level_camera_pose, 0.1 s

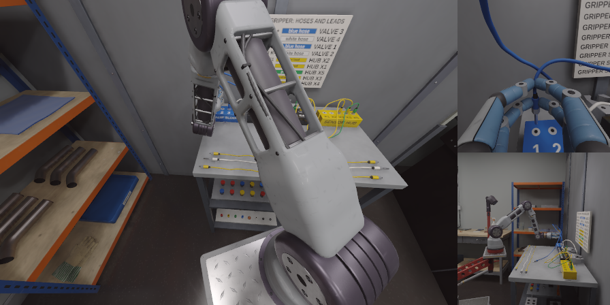R -70 353 723, 10 -4 99, 99 3 -10, 0, tips 18 -5 147, 18 8 146, -18 14 145, -18 -8 146. Camera 500, 0 74 68, 100 0 0
R483588431510496599599503490000t500500500i500500500m500500500r500500500

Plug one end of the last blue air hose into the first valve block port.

R483589432507496600600501493000t500530480i500459470m500460474r500539472
